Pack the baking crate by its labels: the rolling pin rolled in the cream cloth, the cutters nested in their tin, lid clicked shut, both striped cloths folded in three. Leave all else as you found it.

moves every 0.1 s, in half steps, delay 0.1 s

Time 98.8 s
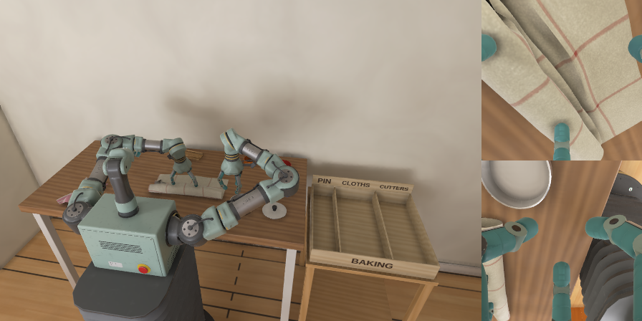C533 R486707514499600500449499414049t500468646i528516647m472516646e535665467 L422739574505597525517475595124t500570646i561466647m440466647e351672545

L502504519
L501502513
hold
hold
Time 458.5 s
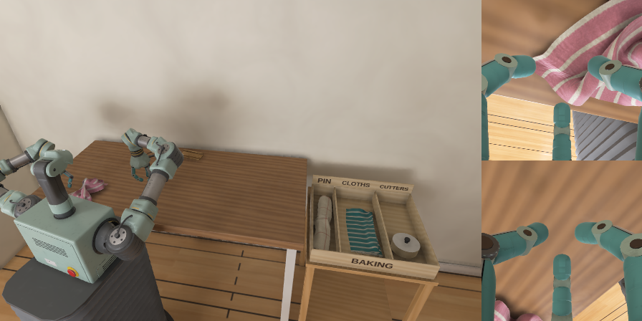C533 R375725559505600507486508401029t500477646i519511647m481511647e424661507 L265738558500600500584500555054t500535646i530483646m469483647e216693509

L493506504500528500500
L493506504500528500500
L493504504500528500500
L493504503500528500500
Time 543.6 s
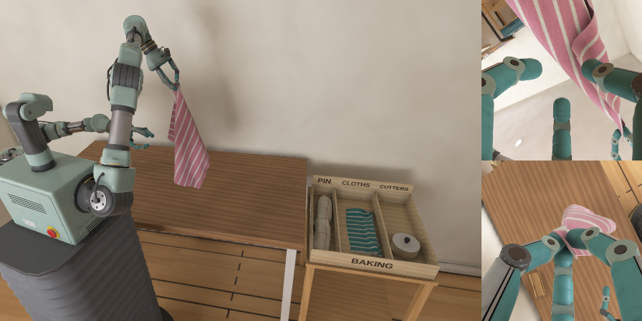C533 R433601541550586489417545467000t500496648i510508648m495505648e409574481 L393662547594519473528500596041t500529647i525486647m475486647e269659554

L552478488496502483500
L550478489496502483500
L550482487495502485500
L553484486496502489500
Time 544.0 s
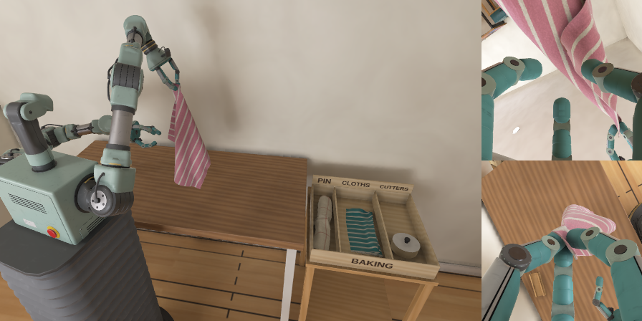C533 R434601541550586489417545467000t500496648i510508648m495505648e409574481 L401659546595510471529500596041t500529647i525486647m475486647e277664555

L554492482
L554496480
L555498478
L552498479
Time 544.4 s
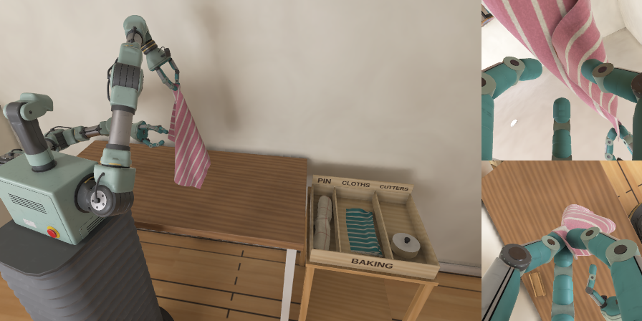C533 R433601541550586489417545467000t500496648i510508648m495505648e409574481 L411657544595504470530500595041t500529647i525486647m475486647e286667556

L543498481
L530500486
L517498490
hold
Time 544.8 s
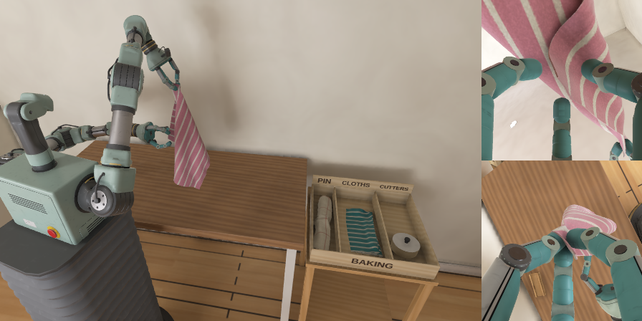C533 R434601541550586489417545467000t500496648i510508648m495505648e409574481 L419657542595503470530500595041t500529647i525486647m475486647e293665557

hold
hold
Lt500496500i496502500m504502500
Lt500495500i495503500m505503500
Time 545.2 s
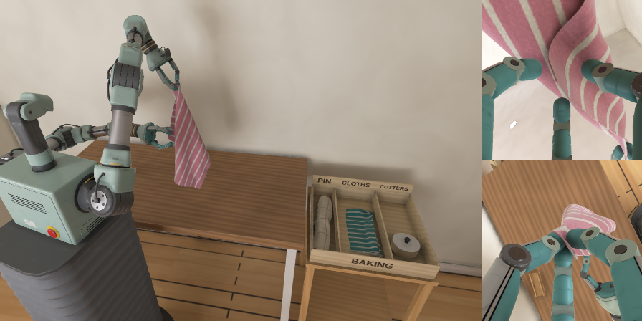C533 R433601541550586489417545467000t500496648i510508648m495505648e409574481 L419657541595504470530500595041t500528647i525486647m476486647e294665557

Lt500495500i495503500m505503500
Lt500495500i495503500m505503500
Lt500495500i495503500m505503500
Lt500495500i495503500m505503500
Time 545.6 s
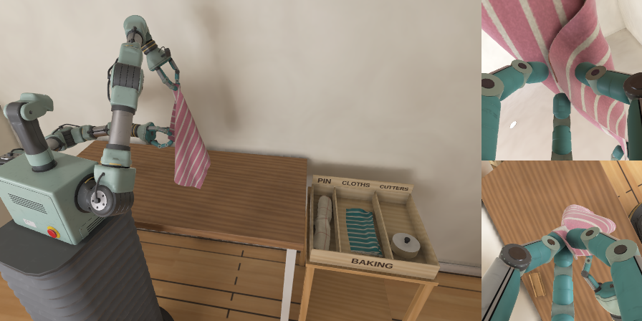C533 R434601541550586489417545467000t500496648i510508648m495505648e409574481 L419657541595504470530500595027t500522647i519489647m482489647e294665557

Lt500495500i495503500m505503500
Lt500495500i495503499m506503499
Lt500495500i495503499m506503499
Lt500495500i495503500m505503500
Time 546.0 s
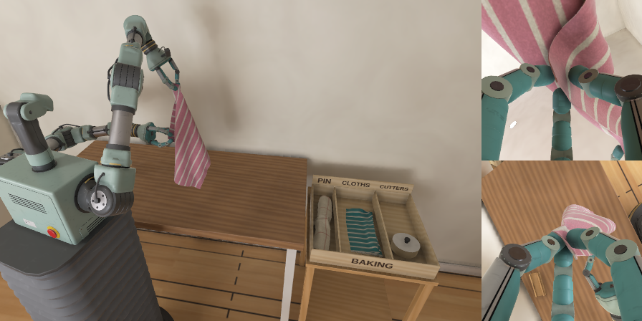C533 R434601541550586489417545467000t500496648i510508648m495505648e409574481 L419657541595504470530500595013t500515647i513493647m488493647e294665557

Lt500495500i496502500m504503500
Lt500495500i496502500m504503500
Lt500495500i495503500m505503500
Lt500494499m505503499
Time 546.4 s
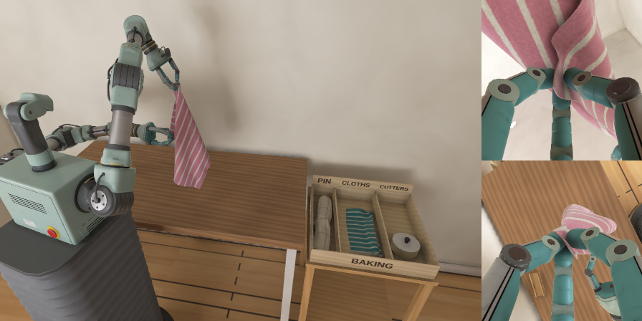C533 R434601541550586489417545467000t500496648i510508648m495505648e409574481 L419657541595504470530500595004t500511647i508494647m492495648e294665557

Lt500498499i494504499m507504499
Li493505498m507505498
Lt500492496i493505495m508506495
Lt500485493i486509490m514509489
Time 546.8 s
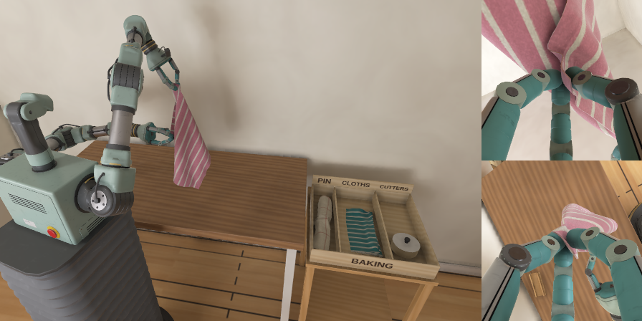C533 R434601541550586489417545467000t500496648i510508648m495505648e409574481 L419657541595504470530500595001t500512648i506496648m495496649e294665557

Lt500479490i480512485m521513484
Lt500480489i479514484m521514483
hold
hold
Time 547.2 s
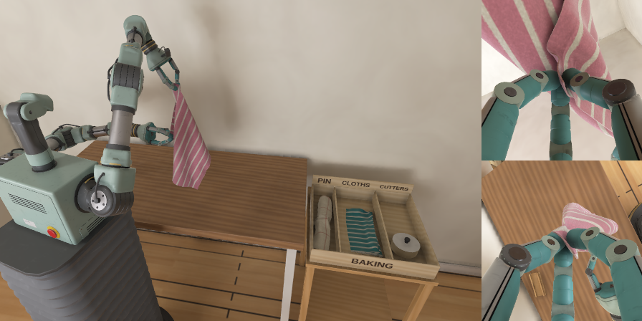C533 R434601541550586489417545467000t500496648i510508648m495505648e409574481 L419657541595504470530500595000t500509648i505494648m495496648e294665557

hold
hold
hold
hold
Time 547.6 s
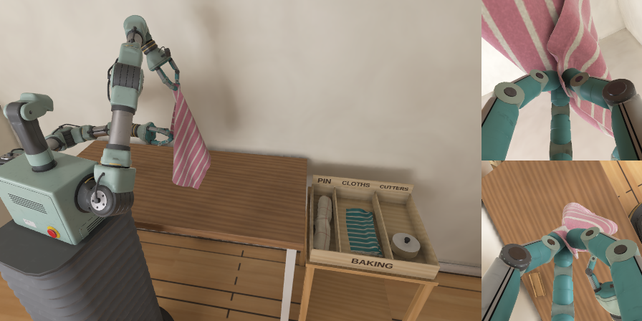C533 R434601541550586489417545467000t500496648i510508648m495505648e409574481 L419657541595504470530500595000t500509648i505494648m495496648e294665557

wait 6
R500500492500494500500 L490496498501500502500
R496502489500488500500 L479496501503502507500
R493506486500480500500 L462492505505504514500
R490506483500474500500 L452490505508504518500
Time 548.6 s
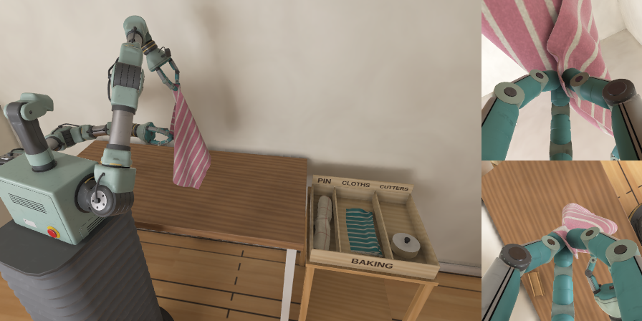C533 R433601541551586490418545465000t500496648i510508648m495505648e410573479 L418657542595505470530500595000t500509648i505494648m495496648e292664557

R485508484500468500500 L445488508510504521500
R483508484500466500500 L444488510509506523500
R481510485502466500500 L444488511509506523500
R482512488502466500500 L446488512509506523500
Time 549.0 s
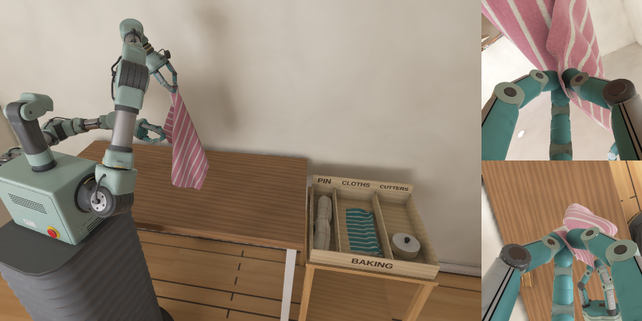C533 R431602539552586499425545451000t500496648i510508648m495505648e416570473 L409656543593517468533499595000t500509648i505494648m495496648e285655558

R482512488500466502500 L446488512509506523500
R480512489500466502500 L448488510509506523500
R478512489500468502500 L448486512509506523500
R478512491500468500500 L448486512509506523500
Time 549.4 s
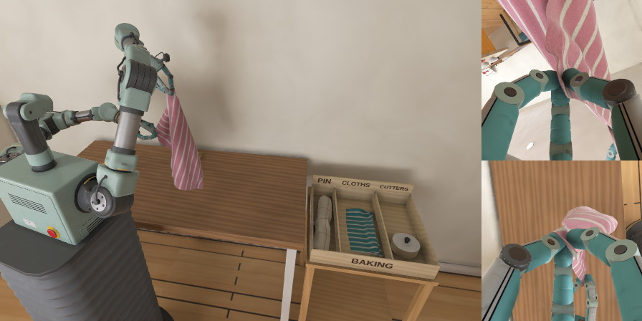C533 R428605538551586508434545439000t500496648i510508648m495505648e423569467 L401655546590529466536499593000t500509648i505494648m495496648e278647557

R477512493500466500500 L448486512509506523500
R477514495500466500500 L449486515509506523500
R478514497500466500500 L449486515509506523500
R478516497500468500500 L451486515509506523500
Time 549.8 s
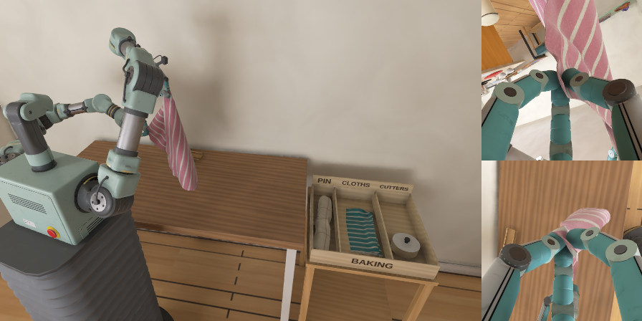C533 R424607537548586519450545426000t500496648i510508648m495505648e428569464 L391654548583543465539499592000t500509648i505494648m495496648e274639556

R476514498500468502500 L451486517511506521500
R474516498500468502500 L450486519511508521500
R471516501500466502500 L451486525513510522500
R469518501500466500500 L451484532513510522500
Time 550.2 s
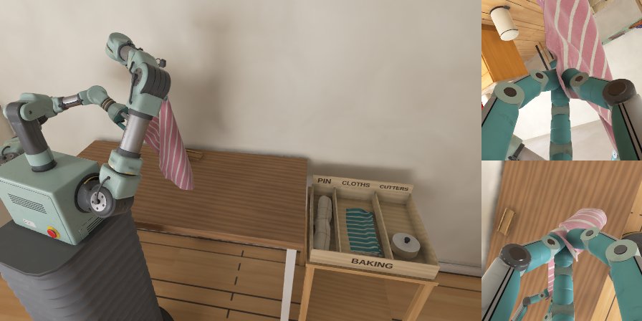C533 R420610538544586527462544419000t500496648i510508648m495505648e432571463 L383652551577554465542499591000t500509648i505494648m495496648e271633554

R466520504500466500500 L454482538513510522500
R464520504500468500500 L457484543513512522500
R462522505500468502500 L458482548513512522500
R460522505500468502500e517524523 L459482552515512522500
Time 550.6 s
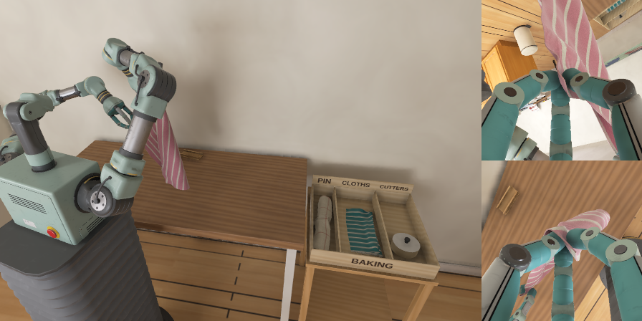C533 R414613539538586535479544413000t500496648i510508648m495505648e436573464 L374650557567565465547498588000t500509648i505494648m495496648e271626553

R460522505500466502500 L459480554513510522500
R458522504500466502500 L460482556513510522500
R458522504500468500500 L464480557513510522500
R457524506500468500500 L466482558515510522500
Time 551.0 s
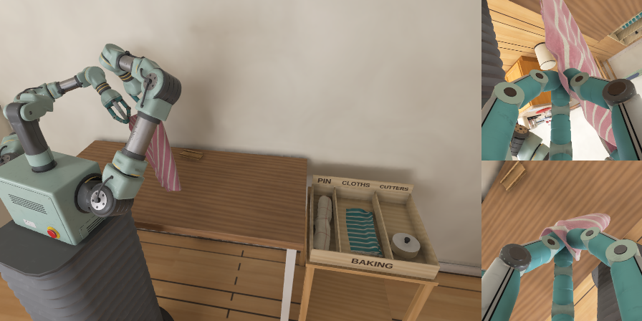C533 R406618541529586541498544410000t500496648i510508648m495505648e438576467 L366648568555577466554498584000t500509648i505494648m495496648e275620552

R457522506500468500500 L468482556515510524500
R457522506500466502500 L470484557515510522500m521513484
R459522507500468502500 L473484553516512520500
R461522507500468500500 L476486550519514517500
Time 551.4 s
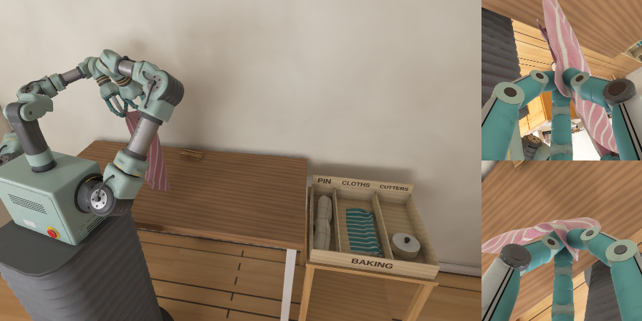C533 R398622542521586546515543411000t500496648i510508648m495505648e440579470 L359645579542586470559499581000t500510648i505494647m495497647e283612551

R461520509499470496500 L477486546524514512500
R460518511499470494500 L477486546527516506500
R460520513499470494500 L477486544531516501500
R461520518499470494500 L477486546531518499500
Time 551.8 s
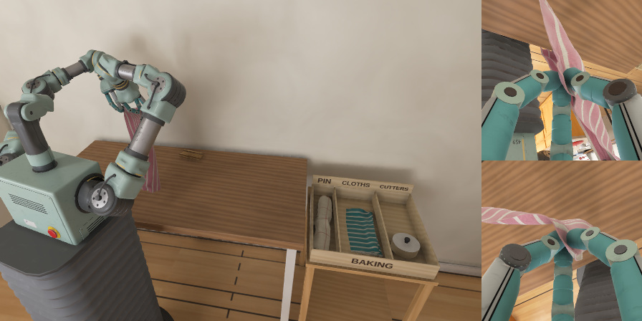C533 R392626544514586548530543415000t500496648i510508648m495505648e439581474 L355644587534591477565496576000t500510648i505495647m495497647e289607550

R462520520499470494500 L479486546533518500500
R462518522500472492500 L481488547533518501500i480514485
R463518524500472492500 L483488545533518501500
R465518527500472492500 L485488546533518501500
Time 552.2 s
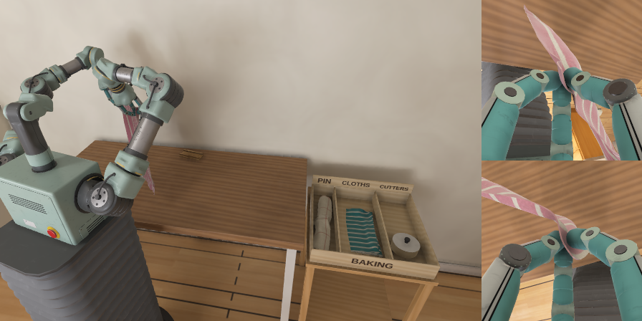C533 R384630548509586550548540422000t500496648i510508648m495505648e437584479 L351642597531595492573481565000t500510648i505495647m495497647e289606549

R465520529499470494500 L487488546531518501500
R465518529499470494500 L487490546531518501500
R464520531499470494500 L489488547531518499500
R466518531500472492500 L489490547531516499500
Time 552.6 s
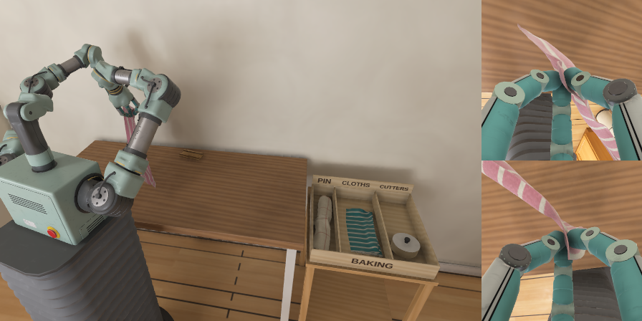C533 R378634554504586550562537431000t500496648i510508648m495505648e434586484 L348640606531595505580471553000t500510648i505495647m495497647e290605548

R468518532500474492500 L492490543531516499500
R471514528499476494500 L495492538527514500500
R476510523499480496500 L497492530522512501500
R484508515499484496500 L499492522516510500500
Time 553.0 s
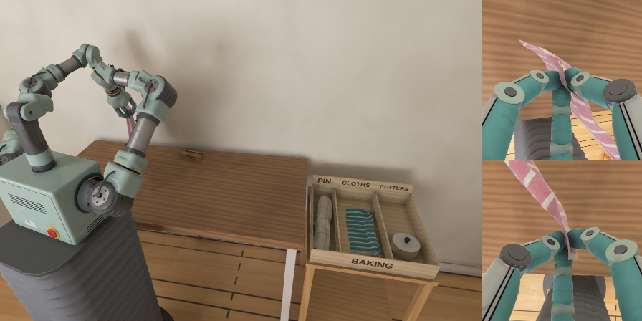C533 R372637559500586550574534442000t500496648i510508648m495505648e429589489 L346639615532593519584463539000t500510648i505495647m495497647e288606549

R492504506 L502494511510506500500
hold
hold
R501496496
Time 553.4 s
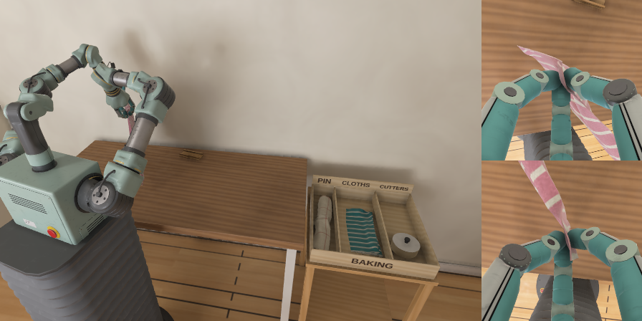C533 R369639562498587550579532447000t500496648i510508648m495505648e427590491 L346638618533591524586461532000t500510648i505495648m495497647e288606549

hold
hold
hold
hold
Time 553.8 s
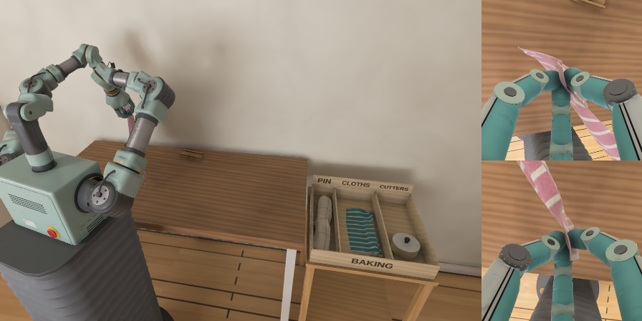C533 R369638562498587550579532447000t500496648i510508648m495505648e427590491 L346638618532591524586461532000t500510648i505495648m495497647e288606549

hold
hold
hold
hold
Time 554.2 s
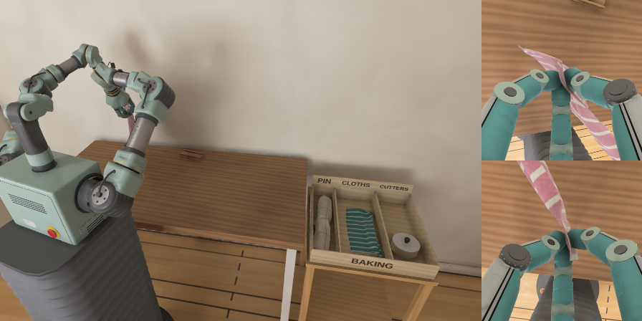C533 R369638562498587550579532447000t500496648i510508648m495505648e427590491 L346638618532591524586461533000t500510648i505495648m495497647e288606549

hold
hold
hold
hold
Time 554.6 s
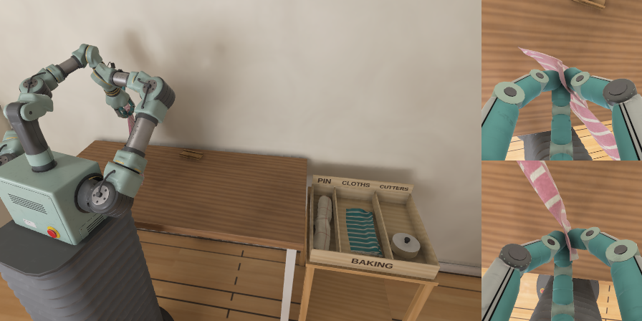C533 R369638562498587550579532447000t500496648i510508648m495505648e427590491 L346638618532591524586461532000t500510648i505495648m495497647e288606549

hold
hold
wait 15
B501498499
B503492497
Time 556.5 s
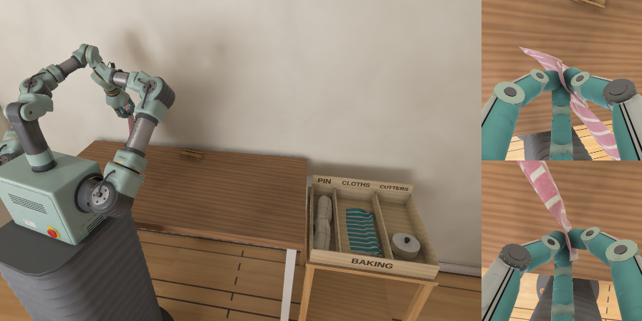C533 R369638562498587550579532447000t500496648i510508648m495505648e427590491 L346638618532591524586461532000t500510648i505495648m495497647e288606549

B506482494
B509472490
B512462486
B515454482
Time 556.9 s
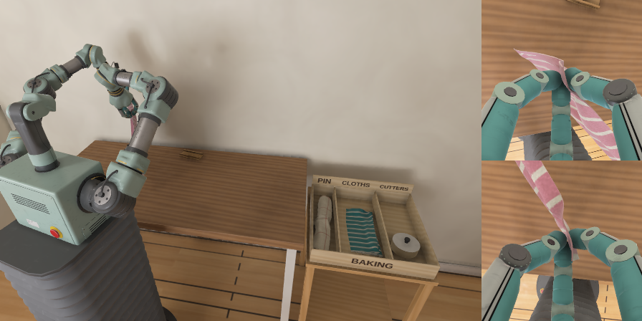C533 R376638561500587550578531446000t500496648i510508648m495505648e435590489 L353638618533591524586460531000t500510648i505495648m495497647e297606549

B518446480
B520440478
B521434476
B522431474
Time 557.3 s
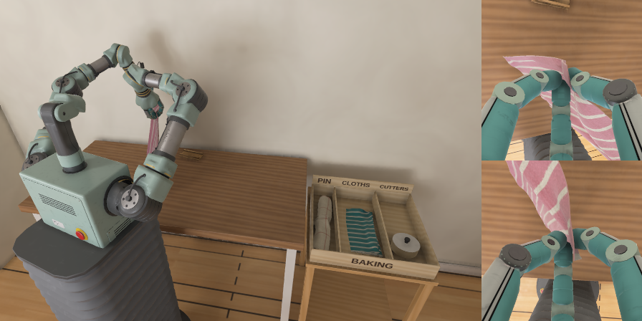C533 R402638558501587550575532442000t500496648i510508648m495505648e459591483 L382638616534591522588461527000t500510648i505495648m495497647e324606550

B522429473
B523428473
B523429473
B522431474
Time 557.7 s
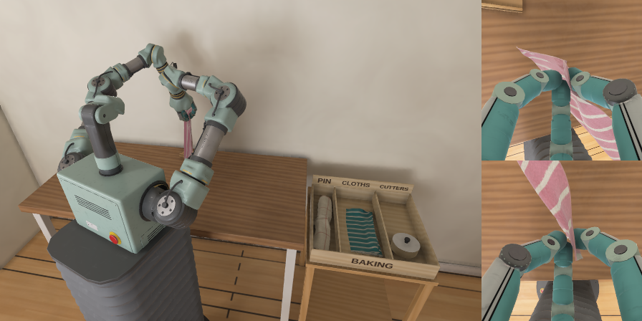C533 R443638550505587549570532436000t500496648i510508648m495505648e491590471 L428638609536591519590461520000t500510648i506495648m496497647e361606548

B521435476
B519439478
B518446480
B515454483
